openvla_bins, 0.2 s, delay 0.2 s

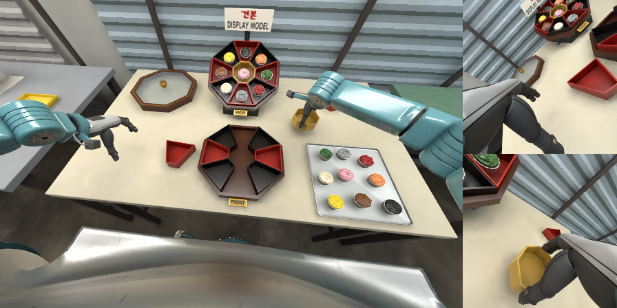R 299 -147 644, 0 54 84, 57 -69 44, 87, tips 15 -3 124, 21 99 125, 4 99 125. L -351 -38 530, 0 54 84, -15 83 -53, 96, tips 15 12 123, 21 -105 124, 4 -105 125. Base. Head 6 57. Camera 528, 0 -54 -84

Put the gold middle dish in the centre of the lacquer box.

97 143 116 128 120 115 191 128 128 128 128 128 128 128 128 128 128 128 128 128 128 128 255 128 128 128 128 128 128 128 128 128 128 128 128 128 128
